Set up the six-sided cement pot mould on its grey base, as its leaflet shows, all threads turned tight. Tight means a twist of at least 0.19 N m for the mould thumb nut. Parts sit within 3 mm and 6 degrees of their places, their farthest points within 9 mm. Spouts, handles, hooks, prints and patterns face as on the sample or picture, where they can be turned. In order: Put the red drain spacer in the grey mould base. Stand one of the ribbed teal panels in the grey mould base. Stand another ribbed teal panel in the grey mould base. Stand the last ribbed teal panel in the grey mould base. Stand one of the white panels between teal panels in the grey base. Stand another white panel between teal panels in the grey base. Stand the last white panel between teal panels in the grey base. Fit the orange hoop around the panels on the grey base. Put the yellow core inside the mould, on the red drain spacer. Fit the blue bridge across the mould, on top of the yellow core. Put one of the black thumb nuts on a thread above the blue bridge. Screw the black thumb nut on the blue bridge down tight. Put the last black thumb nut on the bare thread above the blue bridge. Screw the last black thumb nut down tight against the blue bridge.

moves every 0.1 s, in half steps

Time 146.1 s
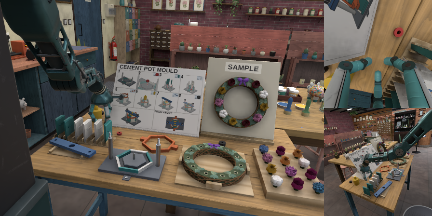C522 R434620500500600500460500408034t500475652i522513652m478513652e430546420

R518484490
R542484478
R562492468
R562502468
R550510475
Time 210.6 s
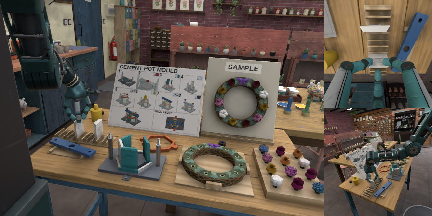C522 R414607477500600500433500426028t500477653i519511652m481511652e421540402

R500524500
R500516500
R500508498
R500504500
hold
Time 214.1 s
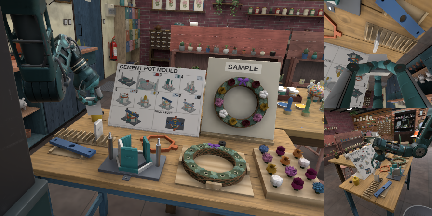C522 R433585470502591541410483541007t500492649i507504651m483510652e427545391

R535500484537562537500
R537502482535562537500
R537502483531562536500
R537500483527564537500
R537500483523564538500
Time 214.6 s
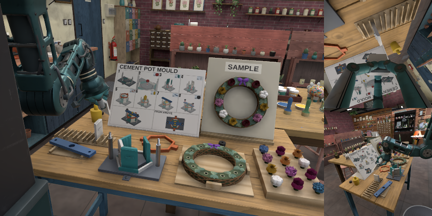C522 R442585466504576565456443570007t500492649i507504651m483510652e432548378

R537502483519564539500
R540500485514562544500
R540500485511560549500
R542498485508560554500
R539500483508560554500
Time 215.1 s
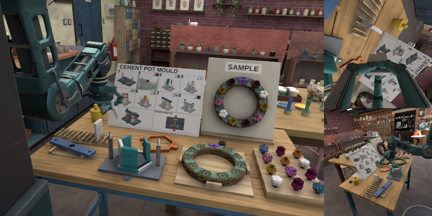C522 R453585462511572568525432569007t500492649i507504651m483510652e434549374

R540500485506560546500
R538500485502562538500
R536498486497564533500
R534500486495566532500
R536502488490566537500
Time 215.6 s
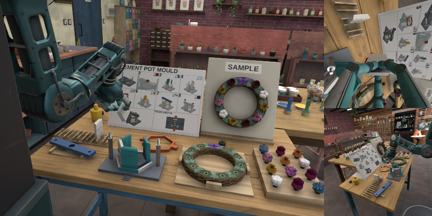C522 R462585458523578558577449538007t500492649i507504651m483510652e436549373

R538502487487566542500
R539502489482566541500
R536506488478566538500
R537510490472566533500
R535512490470566531500
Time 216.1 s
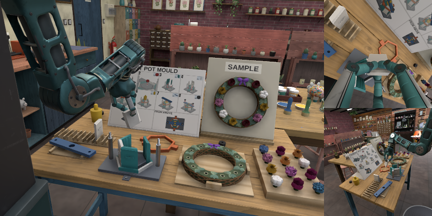C522 R472587454520594528598483489007t500492649i507504651m483510652e443547381

R535518492469566534500
R535524490469564536500
R537540490470566531500
R535552490474562522500
R523558491482546512500
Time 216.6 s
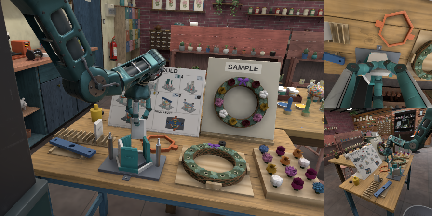C522 R481597451500600496579498439007t500492649i507504651m483510652e453543391

R511554493491526504500
R503540497498512498500
R502524500
hold
R500504500
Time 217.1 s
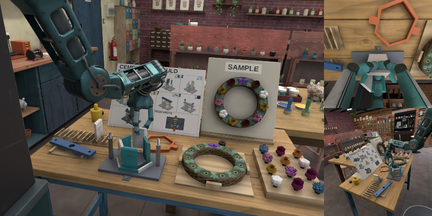C522 R482605450500600494574496433007t500492649i507504651m483510652e453542391

R500500500
hold
hold
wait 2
R499500496498500502500
R498502490
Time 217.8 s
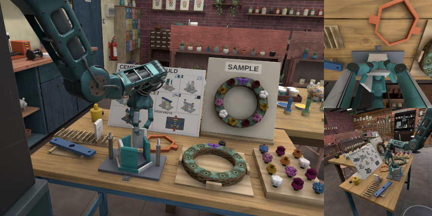C522 R481605450499600494574497433007t500492649i507504651m483510652e453542391

R499502488
R497502488500498500500
R497500488
R497502488498498500500
R497502488
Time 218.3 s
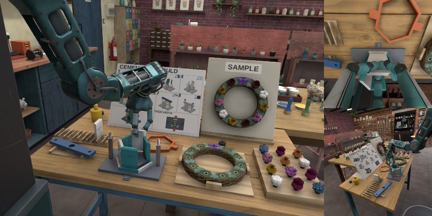C522 R481605447499600493575496434007t500492649i507504651m483510652e452543389

R498502490498500502500
R500506492
R501508496
R500510500
R500510502
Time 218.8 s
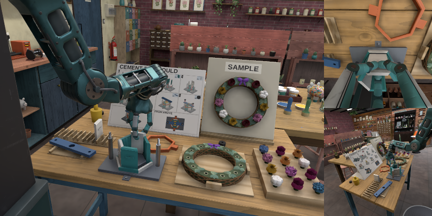C522 R481607445498600493575497434007t500492649i507504651m483510652e452543388

R500510500
R500510500
R500510500
R500510500
R500510500
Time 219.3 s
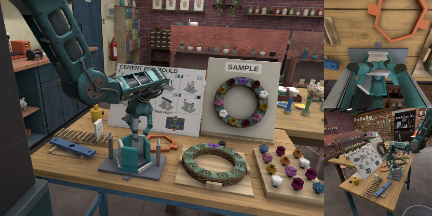C522 R481610445498600493575497434007t500492649i507504651m483510652e453543388

R500510500
R500506500
hold
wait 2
R500500502
hold
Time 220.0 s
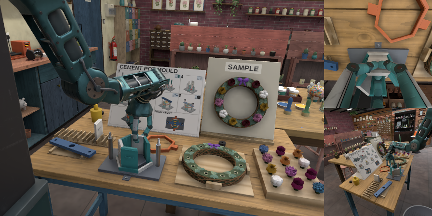C522 R481610446498600493575497434007t500492649i507504651m483510652e453543389

hold
hold
hold
R500502498t500503498i490494493m515491492
R500504498t500496501i500500498m508496496
Rt500488503i510506501m500500499
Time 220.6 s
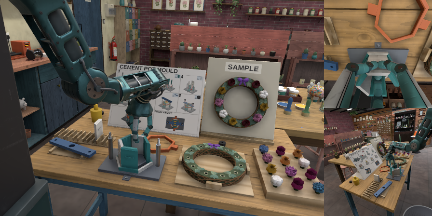C522 R481610446498600493575497434009t500490649i508504650m483510652e453543389

Rt500487503i513507502m498501500
Rt500488503i513508503m497502501
Rt500495501
Rt500499500i503501500m499501500
hold
Ri499499500
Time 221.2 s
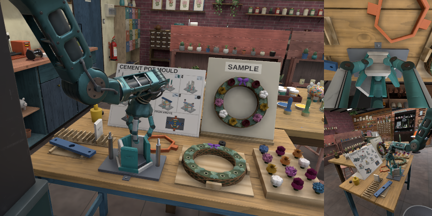C522 R481611445498600493575497434029t500477652i520512653m480511652e453543389

hold
hold
R500498500
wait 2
R498492500
R498482500
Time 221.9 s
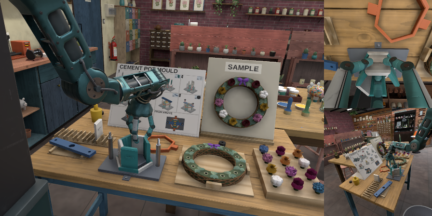C522 R481610445498600493575497434029t500477652i520511653m480511652e453543389

R495458503502498500500
R485434507504494499500
R462428523508486498500
R433442540514478497500
R410464555520470496500
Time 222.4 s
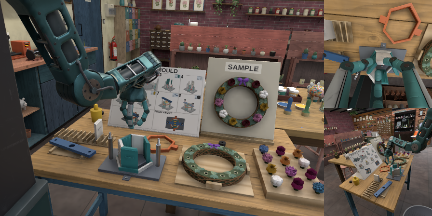C522 R473596450500600499581499441029t500477652i520511653m480511652e449544388

R399486562521466495500
R396498564521464495500
R396504564523464493500
R403512561523468491500
R412522555521470491500
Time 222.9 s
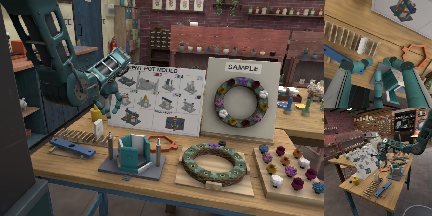C522 R447595467504598518595502469029t500477652i520511653m480511652e440545389

R430532542515476493500
R453538529511484495500
R475536516506492499500
R491526506
R500514502502500500500
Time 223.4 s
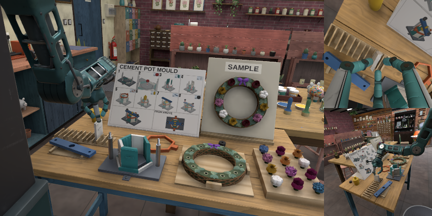C522 R435603474505596527598500481029t500477652i520511653m480511652e437545391

R502506500
hold
hold
hold
R502508500
R502516500498502500500
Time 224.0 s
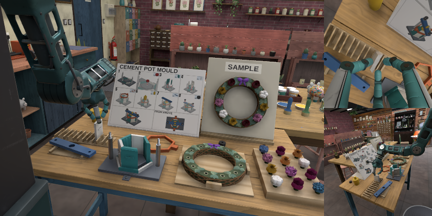C522 R436604474505596527598500481029t500477652i520511653m480511652e437545390

R502526500
R500532500
R500530500
R500520500
R500510500
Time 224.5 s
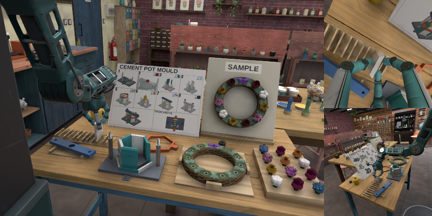C522 R436611474505596526598500480029t500477652i520511653m480511652e437545392

hold
hold
hold
Rt500505500i495497499m504498500
hold
Rt500505500i495497500m504498500
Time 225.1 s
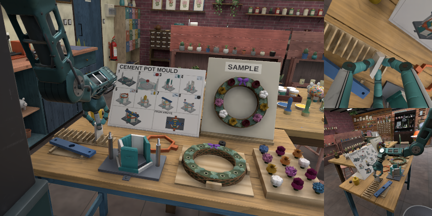C522 R436612474505596527598500480021t500481652i516509652m483510653e437545392

Rt500505500i496498500m504498500
Rt500499500i496498500m500500499
Rt500499500i495497500
Rt500502499i498499499m502499499
Rt500509497i494497496m508495497
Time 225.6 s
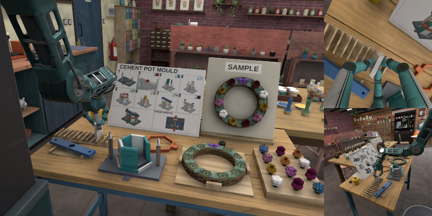C522 R436612474505596527598500480018t500482653i513507653m484509652e437545392

Rt500513495i490494494m513493495
Rt500510496i492495495m509495496
R500492500t500511495i491494495m508495496
R500480500i491494495m506496497
R500458500i492494495m506496497
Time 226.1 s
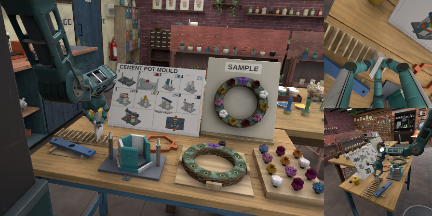C522 R436609474505596526598500480013t500483653i511507652m488507651e437545391

R502434500t500512495i492494495m506496497
R505416495500502500500i493494496m506496497
R513410487500504500500t500513494i492493495m506495496
R527412474500508502500t500514493i491492494m508494495
R544420457500512502500t500515492i489491493m509493494
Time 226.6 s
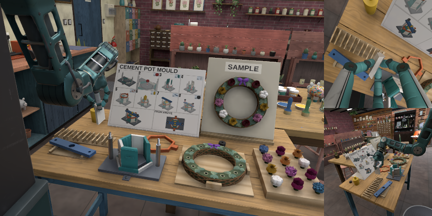C522 R440587470506596527597501476012t500483653i511506651m489506650e438546389

R560440439498516502500i489490492m509493494
R576464426498520502500t500515493i489490493m509492495
R584484416500524502500i490490493m508492495
R587494413500526502500i491490493m508492495
R589500411500526502500i491490494m508492495
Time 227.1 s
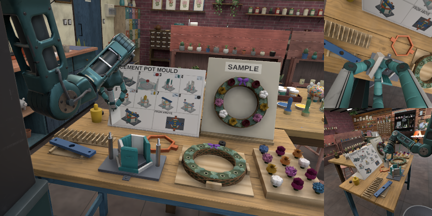C522 R460580450508596526591504458011t500482653i510506651m489506650e439548376

R589502412500526502500i492490494m507492495
R589502412500526502500i492489494m507492495
R589502412500526500500i492489494m507492495
R588510415500526500500t500516492i493489494m507492495
R581518422500524502500i493489494m506492495
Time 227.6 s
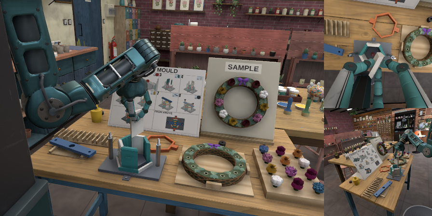C522 R483581427512596525579506439011t500482653i510506651m489506650e437549368

R562536439500518502500i493489494m506491495
R537556465500510500500i493489494m506491495
R515570486i493488494m506491495
R503574497i494488494m505491496
R500568500i494488494m505491496
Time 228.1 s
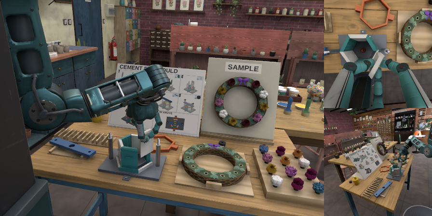C522 R490597420513596525575507434011t500482653i510506651m489506650e436549367

R500560500i494488494m505491496
R500544500i494488495m505491496
R500530500i494488495m504491496
R500516500t500514493i496490496m502492497
Rt500513494i498493497m500493498
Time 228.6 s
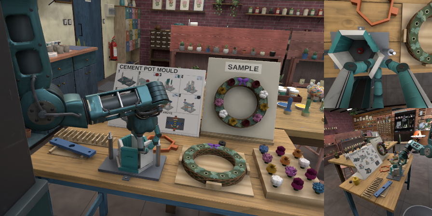C522 R490606420513596525575507434011t500482653i510506651m489506650e436549366

Ri498493497m500493498
Ri497492497m500493499
Rt500514493i497492497m500493498
Ri497492497m500493498
Ri497492497m501493498
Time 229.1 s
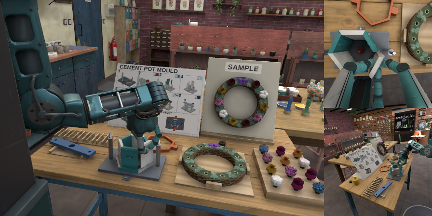C522 R490606420513596525575507434012t500483653i511506651m489507650e436549366

Rt500513494i497492497m501493499
Ri497492497m501493499
R498500502498500500500i497492497m501493498
R495502505i497492497m501493498
R492502508496500499500i497492497m501493498
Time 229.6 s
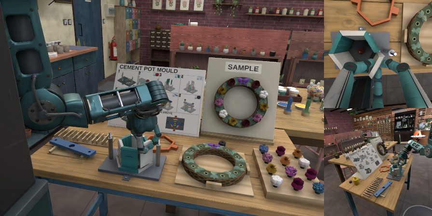C522 R489606421513596523575506434012t500483653i511506651m489506651e436549366

R492502508496500499500i497492497m500493498
R492502508496502499500i497492497m500493498
R492504508496502501500i497492497m500493498
R495506505i497493497m501493498
R498508502i497493497m501493498
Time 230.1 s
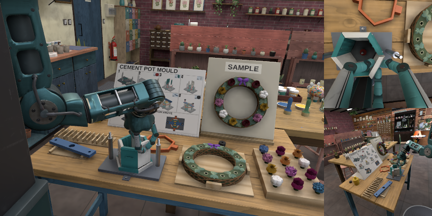C522 R487607423513597520574504433012t500483653i511506651m489507650e435549367

R500510500i497493497m501493498
R500512500i497492497m500493498
R500512500i497493498m501493499
R502510500i497493498m501493499
R502510500i497492497m501493498
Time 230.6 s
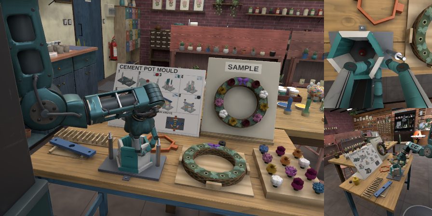C522 R487610423513597520574504433012t500483653i511506652m489507651e436549367

R500510500i497492497m501493498
R500506500i497492497m501493498
Rt501514493i496491496m502492497
Rt501515492i494490495m504491496
Rt501517491i493489494m505490495
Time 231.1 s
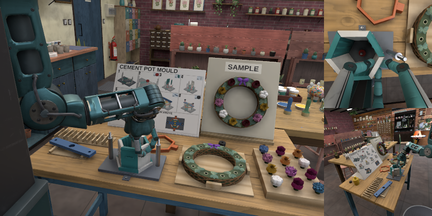C522 R487610423514597520574504433011t500483652i510506651m489506650e436549367

R500500502500500500500i493489495m504490496
Ri494489495m504490496
Ri494489495m504490497
Ri494489495m503490497
R500500500i494489495m503490497
Ri494489495m503490496
Rt501517492i494489495m503489496
Rt501517492i494489495m503489496
Ri494489495m503489497
R500502500t500509496i497494497m502495498
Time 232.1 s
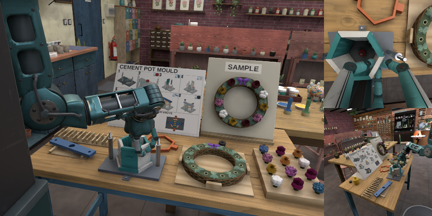C522 R487610423514597521574504433011t500483653i510506651m489506650e436549367

R500504500t500500499i499500500m501500500
R500504498t500499500i501500500m499500500
R500504498498500500500t500499500i502501500m498501500
R500504500t500499500i502501500m497502500
Ri502501500
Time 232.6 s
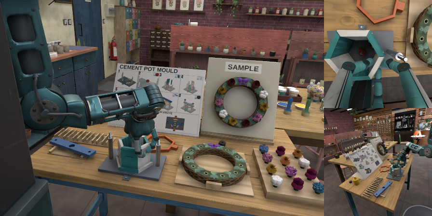C522 R487611423513597520574503433016t500479653i512507651m488507650e436549367

Ri502501500
Rt500500499
Rm498501501
hold
R500498500m498501501
Rm497501501
hold
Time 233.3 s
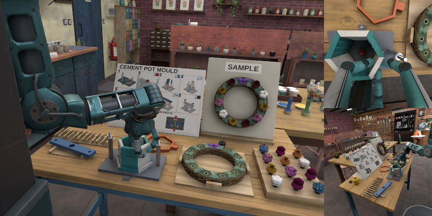C522 R487611423513597520574503433018t500479652i514508651m486508651e436549367

Rt500501500m499500500
R500492500
R500482500
R500466500m501500500
R500450500
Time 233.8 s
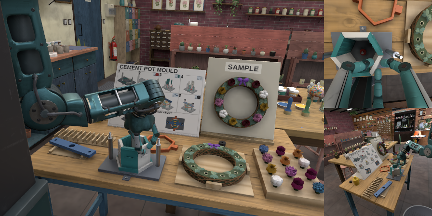C522 R487606423513597520574503433018t500480652i514508651m486508651e436549367

R500448500
R500462500i502501501m499500501
R500480500i503502501m498501501
R500492502m497502501
Ri502501501
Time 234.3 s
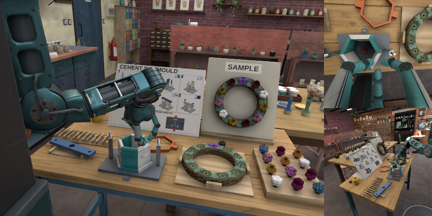C522 R487599423513597520574503433022t500480652i516509652m484509652e436549367

Rm498501501
hold
Ri501500500
R500492502500498498500t500494500i506503500m495503500
R502480508498494498500t500488501i511506500m490506500
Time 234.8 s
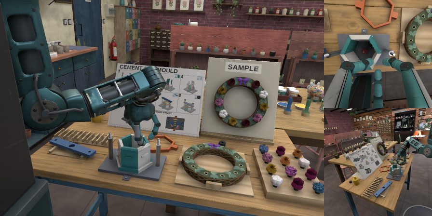C522 R487598423514597520574503433025t500479652i518510653m482511652e436549367

R510472528498482498500t500484500i514508500m486508500
R523470556497464495500t500483500i516509500m484509500
R530478581492450490500t500482500i516509500m484509500
R536492596485442487500t500482500i516509500m484509500
R533504593480444492500t500482500i516509500m484509500
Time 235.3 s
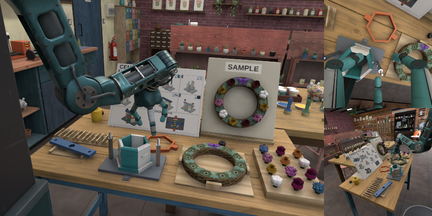C522 R493593438514597518592494462077t500452653i540523653m460523653e451546380

R527512574476454503500t500483500i517510500m483510500
R520518551476470512500t500483500i517510500m483510500
R510522528481482515500t500485500i516509500m484509500
R505520511487492513500t500482499i515509499m485509499
R501514504492496510500t500489500
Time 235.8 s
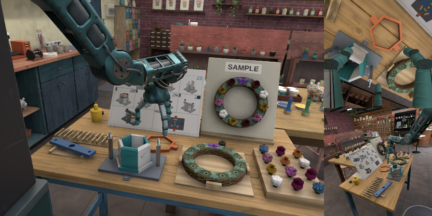C522 R498598450502600501599498488139t500422652i567539653m433539653e467533400

R500508502495498505500t500493500
hold
hold
hold
hold
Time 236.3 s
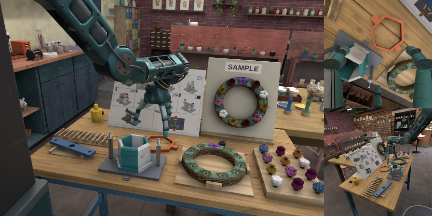C522 R498598450501600500599499489146t500418653i570541652m430541652e469531402

B504500500
B517500500
B533500500
B543500500
B541500500
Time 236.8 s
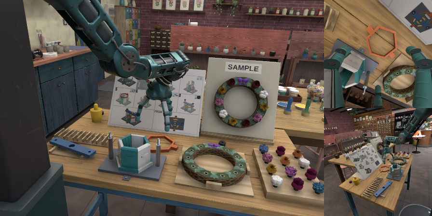C522 R499598463501600500599499489146t500418653i570541652m430541652e470531413

B531500500
hold
hold
hold
hold
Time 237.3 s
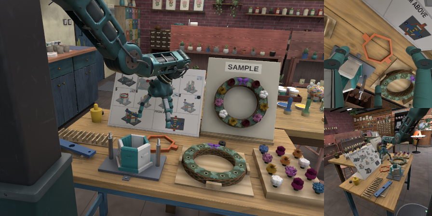C522 R500598468501600500599499489146t500418653i570541652m430541652e472531421

hold
hold
hold
hold
hold
